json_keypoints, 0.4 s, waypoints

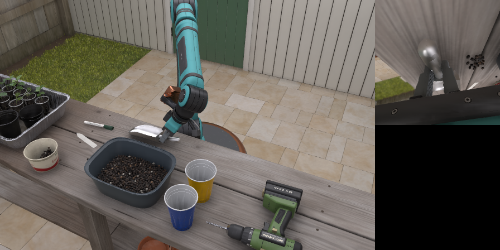R 450 104 27, 13 -49 -86, 99 6 11, 17. Camera 1334 675 922, -69 -37 -62, -46 89 -2
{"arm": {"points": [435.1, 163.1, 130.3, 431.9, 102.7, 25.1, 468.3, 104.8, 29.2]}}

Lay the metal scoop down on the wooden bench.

{"arm": {"points": [435.0, 163.0, 126.6, 416.7, 101.7, 19.7, 483.3, 105.6, 27.1]}}
